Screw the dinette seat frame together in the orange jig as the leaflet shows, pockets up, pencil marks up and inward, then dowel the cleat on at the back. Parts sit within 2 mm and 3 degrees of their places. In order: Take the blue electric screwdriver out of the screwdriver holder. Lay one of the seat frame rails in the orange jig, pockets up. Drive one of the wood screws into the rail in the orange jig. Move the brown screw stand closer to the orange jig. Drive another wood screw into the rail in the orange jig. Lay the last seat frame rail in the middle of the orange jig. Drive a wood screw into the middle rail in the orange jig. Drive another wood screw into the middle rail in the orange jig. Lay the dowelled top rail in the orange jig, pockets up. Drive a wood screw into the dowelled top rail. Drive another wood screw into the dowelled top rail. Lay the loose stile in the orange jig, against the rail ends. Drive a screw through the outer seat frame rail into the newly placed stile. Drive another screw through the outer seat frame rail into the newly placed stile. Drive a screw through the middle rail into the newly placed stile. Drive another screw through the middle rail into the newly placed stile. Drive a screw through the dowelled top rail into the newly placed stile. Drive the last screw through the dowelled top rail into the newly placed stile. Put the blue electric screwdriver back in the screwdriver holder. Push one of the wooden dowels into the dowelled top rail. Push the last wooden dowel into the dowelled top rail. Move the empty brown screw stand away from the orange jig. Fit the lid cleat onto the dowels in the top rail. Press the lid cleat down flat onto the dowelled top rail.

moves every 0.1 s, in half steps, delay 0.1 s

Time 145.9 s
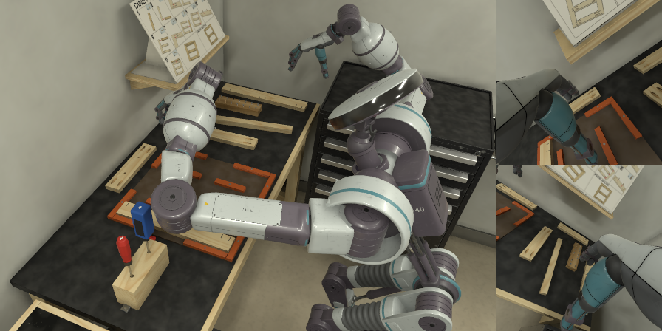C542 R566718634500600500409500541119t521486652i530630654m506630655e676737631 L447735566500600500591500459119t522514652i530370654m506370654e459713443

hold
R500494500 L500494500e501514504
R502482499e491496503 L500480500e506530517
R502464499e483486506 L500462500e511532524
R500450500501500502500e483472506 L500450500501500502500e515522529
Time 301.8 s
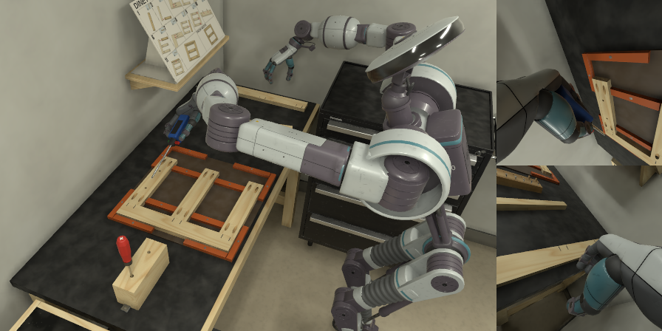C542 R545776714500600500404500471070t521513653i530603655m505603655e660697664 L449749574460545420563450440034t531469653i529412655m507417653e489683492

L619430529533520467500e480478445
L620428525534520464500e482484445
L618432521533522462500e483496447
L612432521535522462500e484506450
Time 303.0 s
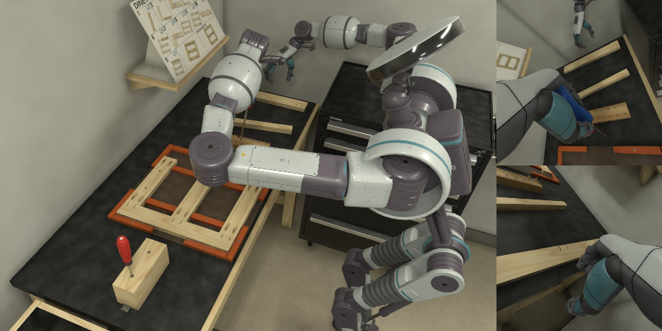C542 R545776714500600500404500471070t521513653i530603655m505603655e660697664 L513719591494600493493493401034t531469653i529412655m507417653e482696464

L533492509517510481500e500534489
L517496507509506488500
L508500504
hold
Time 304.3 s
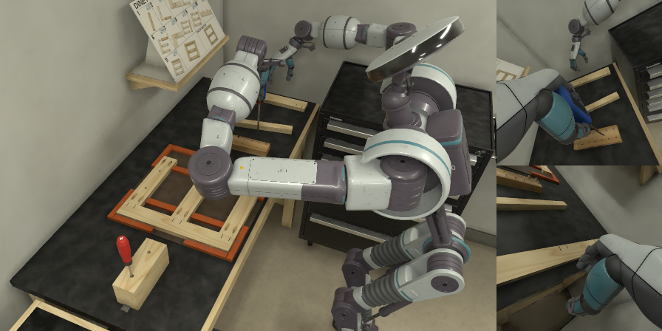C542 R546776714500600501404500471070t521513653i530603655m505603655e660697664 L518718593503600500488501401035t523469653i529413655m507415653e482701463

hold
hold
hold
L504510511
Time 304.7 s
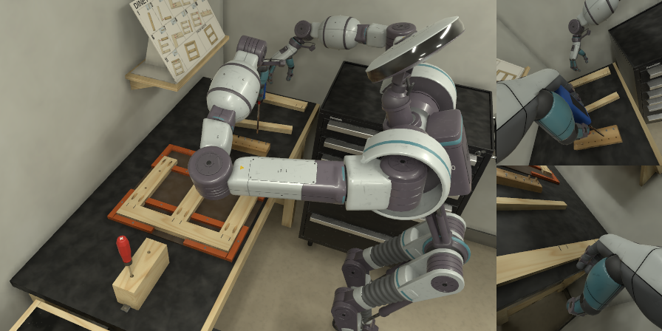C542 R546776714500600501404500471070t521513653i530603655m505603655e660697664 L518718593503600500488501401035t522469653i529413655m506414653e482701463

L507524521
L508536529
L506534530502500499500
L507534525
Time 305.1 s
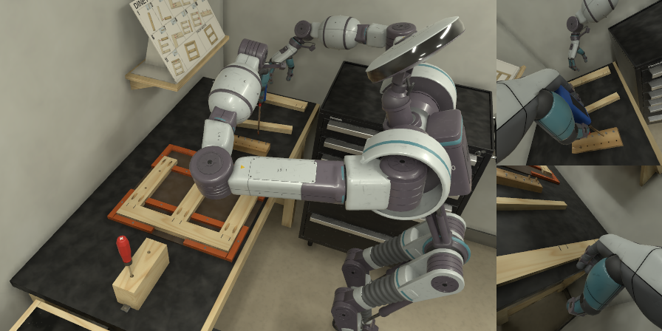C542 R546776714500600501404500471070t521513653i530603655m505603655e660697664 L519725599503600501488501401035t522469653i529413655m506414653e483705467

L506532517
L503532509
L501528504
L502524499
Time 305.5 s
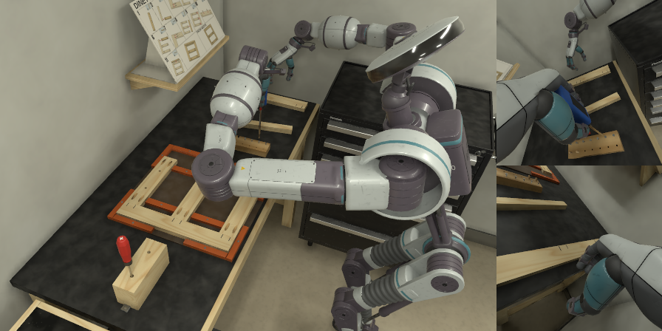C542 R546776714500600501404500471070t521513653i530603655m505603655e660697664 L520732601503600501488501401035t522469653i529413655m506414653e484709469

L503516497
L501510497e500502494
L500506500e499498496
L499502503
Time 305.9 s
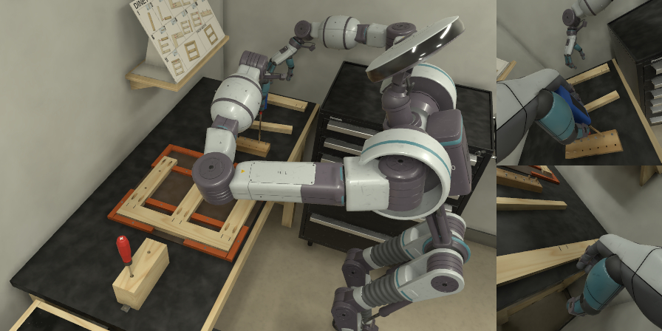C542 R545776714500600501404500471070t521513653i530603655m505603655e660697664 L520734600503600501488502401035t522469653i529413655m506414653e484710468

L498502505
L496502508
L496504506
L496506499
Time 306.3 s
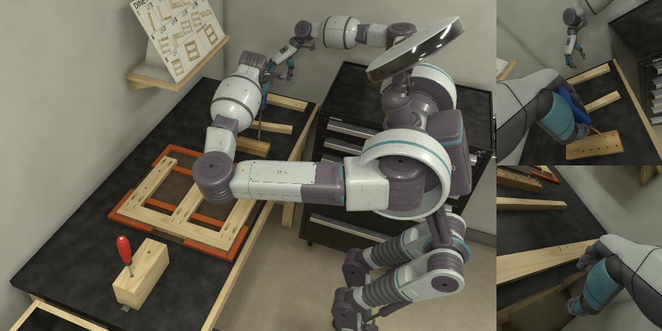C542 R546776714500600501404500471070t521513653i530603655m505603655e660697664 L520734602503600501488501401035t522469653i529413655m506414653e484710469

L499510496
L501512496
L502510495
hold
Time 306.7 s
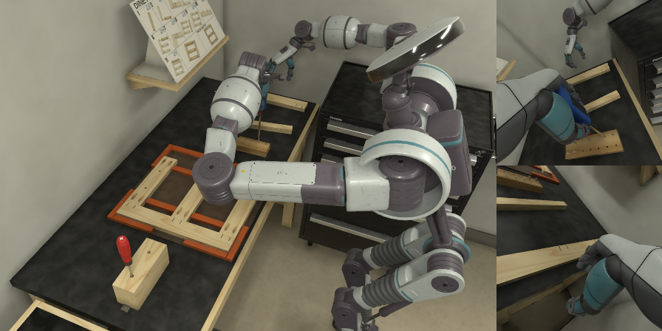C542 R546776714500600501404500471070t521513653i530603655m505603655e660697664 L520735601503600501488502401035t522469653i529413655m506414653e484711468

L502508499
L501502502
L500494500
L500484500
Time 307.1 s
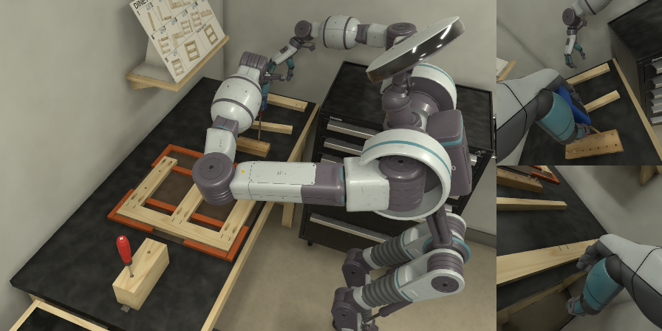C542 R546776714500600500404500471070t521513653i530603655m505603655e660697664 L520735601503600501488501401035t522469653i529413655m506414653e484710468

L500472500
L502462499
L502458499
L502450499
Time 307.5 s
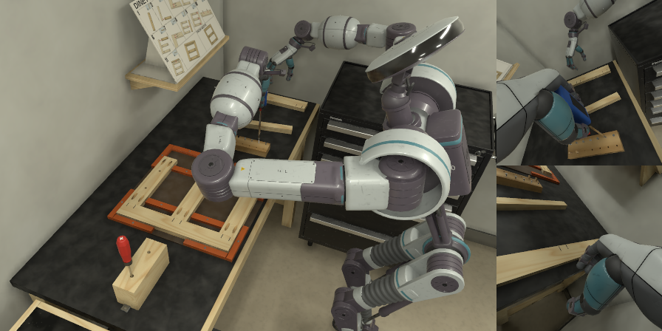C542 R546776714500600501404500471070t521513653i530603655m505603655e660697664 L520728601503600501488502401035t522469653i529413655m506414653e484707469

L500448500e498466505
L500464500
hold
hold
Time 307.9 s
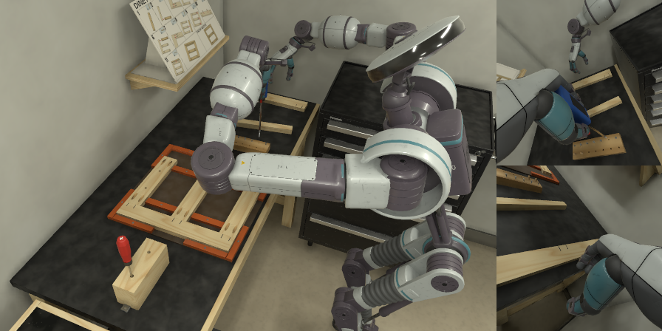C542 R546776714500600501404500471070t521513653i530603655m505603655e660697664 L520722601503600501488501401035t522469653i529413655m506414653e484703470

hold
hold
L500496500
hold
hold
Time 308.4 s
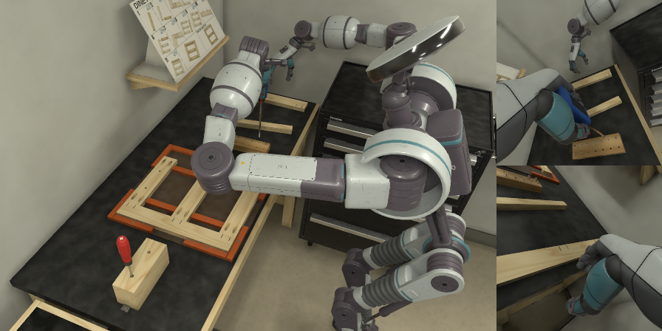C542 R546776714500600501404500471070t521513653i530603655m505603655e660697664 L520721601503600501488502401035t522469653i529413655m506414653e483703470

hold
L496480499499498503500
L490464495498498505500
L476466487493500511500
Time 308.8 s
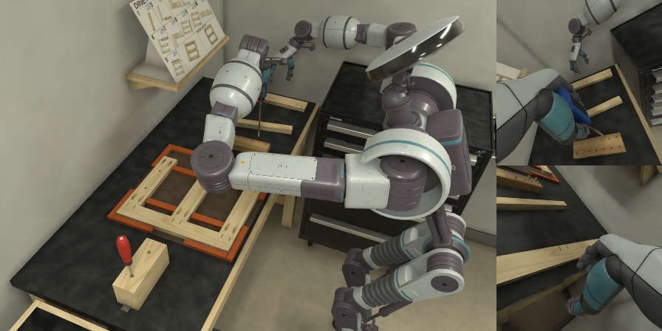C542 R545776714500600501404500471070t521513653i530603655m505603655e660697664 L519718600502600500489501401035t522469653i529413655m506414653e483700470

L461488476485498516500
L439512467477496525500
L421530458472494534500
L409544454469492539500e497450492
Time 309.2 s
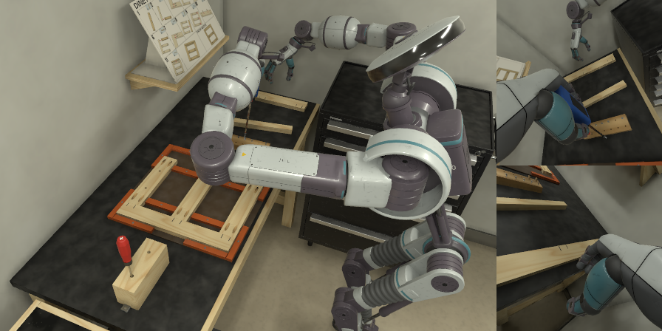C542 R546776714500600501404500471070t521513653i530603655m505603655e660697664 L507720593485598486492484402035t522469653i529413655m506414653e483691469

L403550454468490541500e499450492
L401556457468486541500
L400558464468482541500
L398566471470476541500
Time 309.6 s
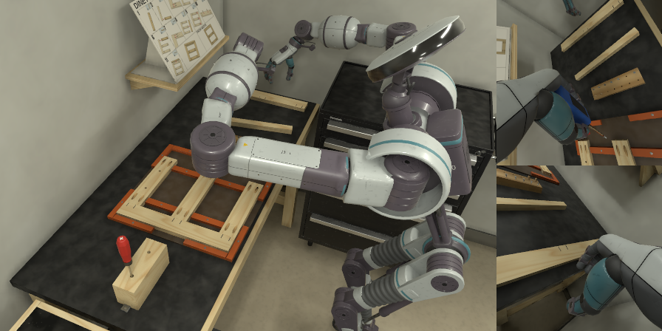C542 R546776714500600501404500471070t521513653i530603655m505603655e660697664 L485731583462584462509462408035t522469653i529413655m506414653e483684469

L394566479470474541500
L393566486471472538500e513494553
L391566493473470537500e517500566
L386566497473468537500e523510575
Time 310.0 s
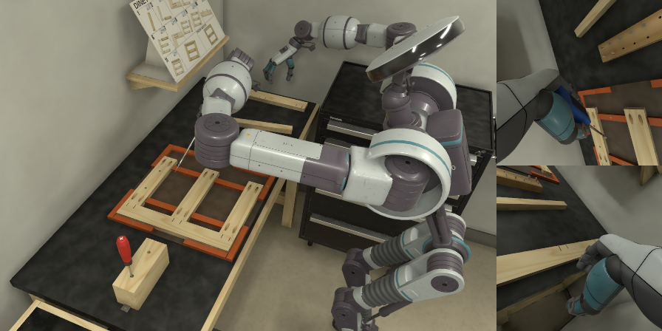C542 R546776714500600501404501471070t521513653i530603655m505603655e660697664 L462744578453562437539450422035t522469653i529413655m506414653e485683479

L382566498474468535500e528524583
L380566499476468532500e534540588
L382566498477470532500e540552594
L402570493482476526500e539572577
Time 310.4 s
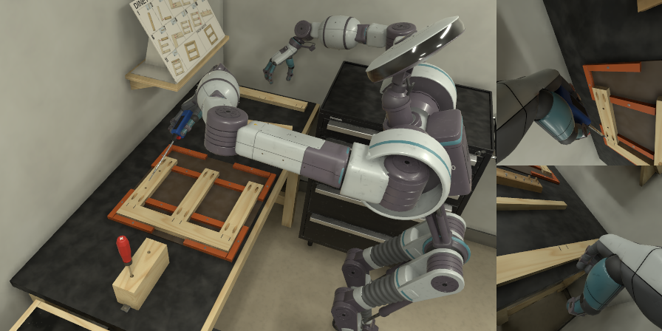C542 R545776714500600501404501471070t521513653i530603655m505603655e660697664 L435758575462536415569450448035t522469653i529413655m506414653e492691499

L426568489488484519500e530590549
L456560484493494511500e517584517
L479548484496500506500e508564497
L493524492
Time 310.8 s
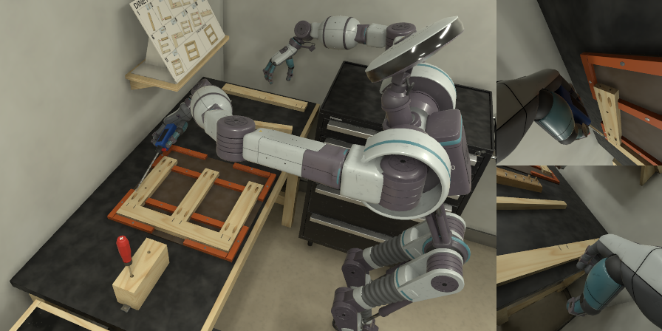C542 R545776714500600501404500471070t521513653i530603655m505603655e660697664 L427768573465529411575452455035t522469653i529413655m506414653e497707505

L501512497501502502500
hold
hold
hold
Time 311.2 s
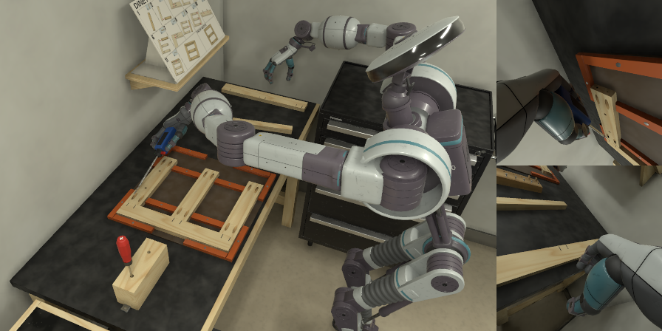C542 R546776714500600501404500471070t521513653i530603655m505603655e660697664 L427770572464529411575452454035t522469653i529413655m506414653e497708505

hold
L499500498
hold
hold
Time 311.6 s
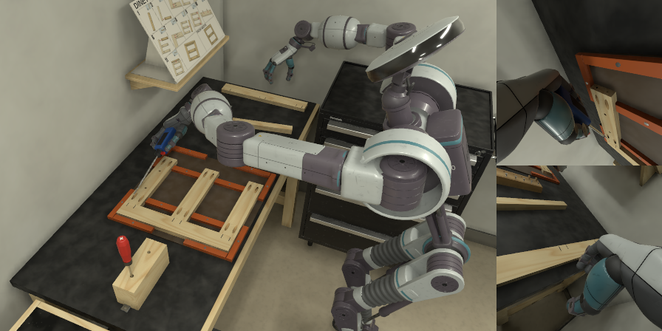C542 R545776714500600501404500471070t521513653i530603655m505603655e660697664 L427770572464529411575452454035t522469653i529413655m506414653e497708504

hold
L498510494
L496518489e497524486
L493520479e494532477
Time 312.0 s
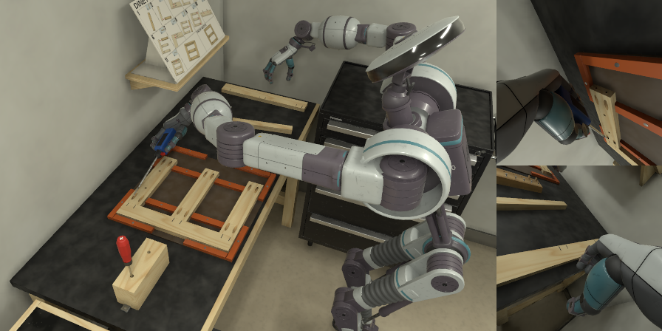C542 R546776714500600500404500471070t521513653i530603655m505603655e660697664 L427772571464529411575452454035t522469653i529413655m506414653e497711503

L490514474
L485508465
L486510461
L486508462
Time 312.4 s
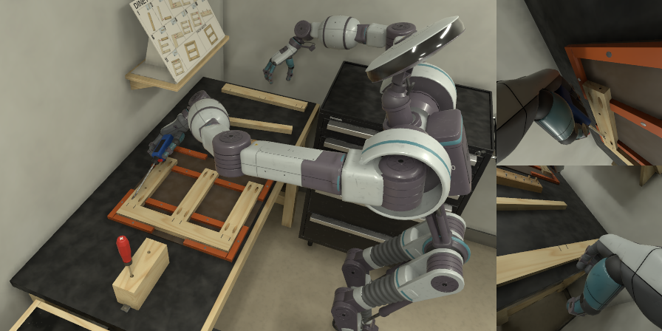C542 R546776714500600501404500471070t521513653i530603655m505603655e660697664 L424775564464529411575452454035t522469653i529413655m506414653e494714497

L490506472
L488506472
L486506473
L484504474
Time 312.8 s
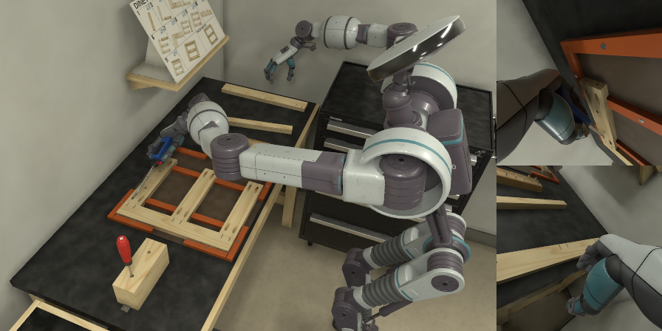C542 R547776715500600500404500471070t521513653i530603655m505603655e661697664 L424775564463529412575452454035t522469653i529413655m506414653e493714495

L484506474
L483506472
hold
L485506469
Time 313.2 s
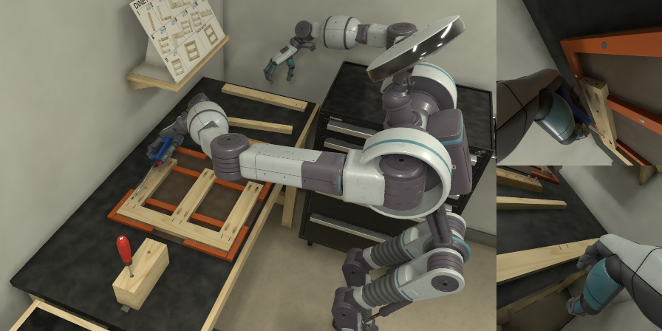C542 R546776714500600500404500471070t521513653i530603655m505603655e660697664 L424775563464529411575453454035t522469653i529413655m506415653e493714495

L484506468
L482506468
hold
L482506468
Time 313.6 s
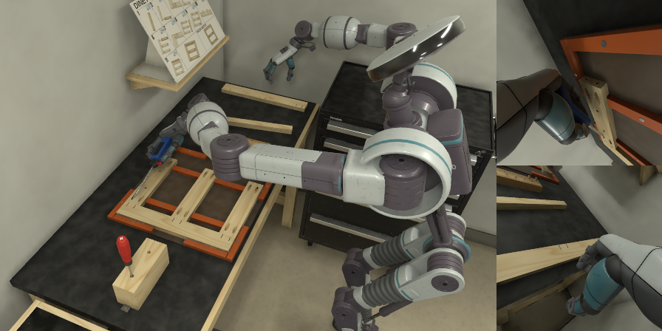C542 R546776714500600500404500471070t521513653i530603655m505603655e660697664 L424775563464529411575453454035t522469653i529413655m506415653e493714494

L482506468
L482504468
L482504468
L482506468
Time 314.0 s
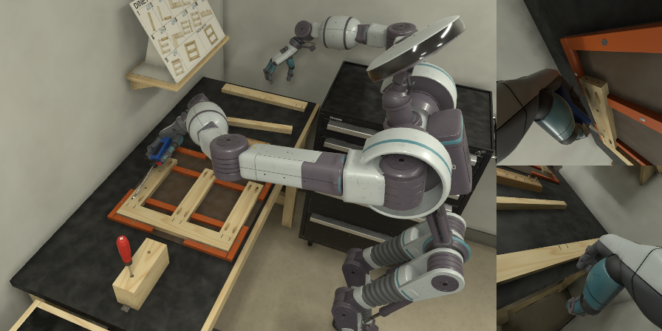C542 R546776714500600500404500471070t521513653i530603655m505603655e660697664 L424775563464529412575453454035t523469653i529413655m506415653e493714494

L482506468
L481506466
hold
L481506466
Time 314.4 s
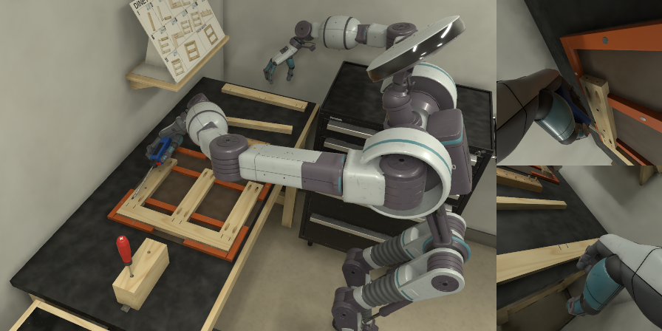C542 R546776714500600500404500471070t521513653i530603655m505603655e660697664 L423775562464529412575453454035t523469653i529413655m506415653e492714493

hold
L481506466
hold
L481506466
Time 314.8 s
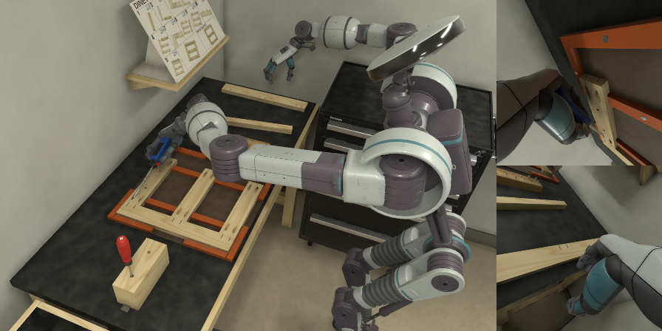C542 R546776714500600500404500471070t521513653i530603655m505603655e660697664 L423774562464529412575453454035t524469653i529413655m506415653e492714493

L481506466
L481506464
L481508464
L481508464
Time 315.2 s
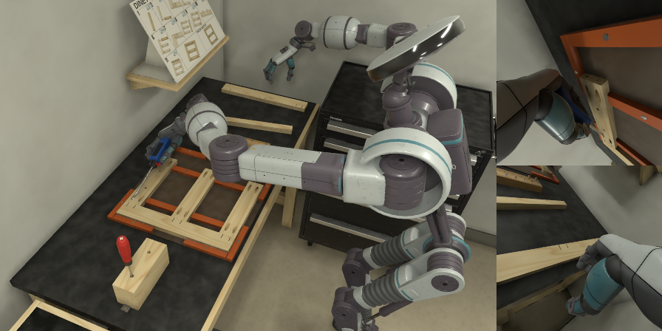C542 R546776714500600500404500471070t521513653i530603655m505603655e660697664 L423774562464530412575453454035t524469653i529413655m506415653e492714493

L480508463
L480508463
L480508463
L479508461
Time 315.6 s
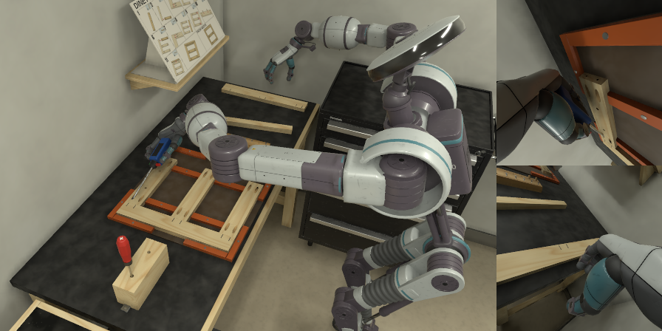C542 R546776715500600500404500471070t521513653i530603655m505603655e660697664 L423775561464530412575453453035t525469653i529413655m506415653e492714492

L479508461
L479510461
L479510461
hold
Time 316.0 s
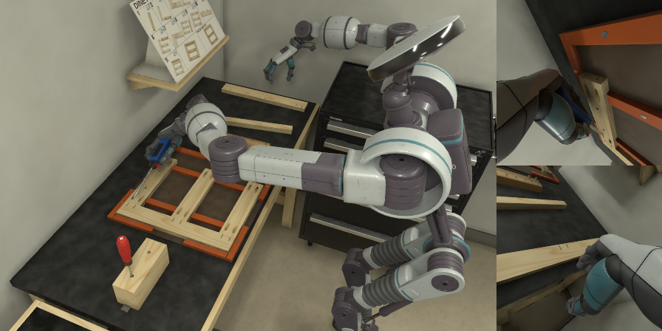C542 R546776715500600500404500471070t521513653i530603655m505603655e660697664 L423775561463530412575453453035t525469653i528413655m506416653e492714492

hold
hold
hold
hold
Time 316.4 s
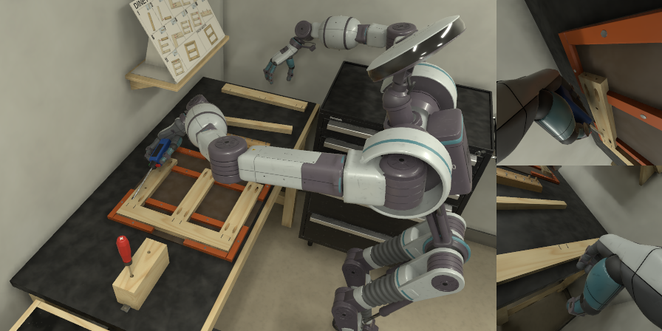C542 R546776714500600500404500471070t521513653i530603655m505603655e660697664 L423775561463529412575453453035t525469653i528413655m506416653e492714491

hold
Lt495464488
Lt492463487
Lt490463487
hold
R492496496502498499500 L482508468
